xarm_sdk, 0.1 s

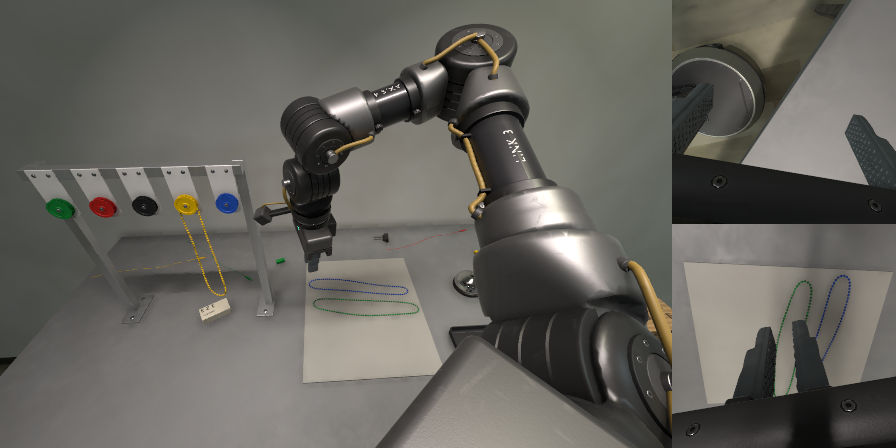R 466 -302 224, 11 -2 -99, 92 -37 11, 16. L 440 340 255, 0 0 -100, 94 -34 0, 110. Base. Camera 115 -58 639, 60 -53 -60, -67 -75 0
right.set_servo_cartesian([466.2, -301.8, 224.2, 173.5, -1.2, 68.3])
right.set_gripper_position(122)
left.set_servo_cartesian([440.4, 340.3, 254.6, -180.0, 0.1, 69.8])
left.set_gripper_position(850)
base.move(0.0, 0.0, 0.0)

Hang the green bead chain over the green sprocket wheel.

right.set_servo_cartesian([470.0, -340.1, 173.7, 175.8, -0.8, 59.5])
left.set_servo_cartesian([440.1, 340.2, 254.8, -179.9, 0.1, 69.8])
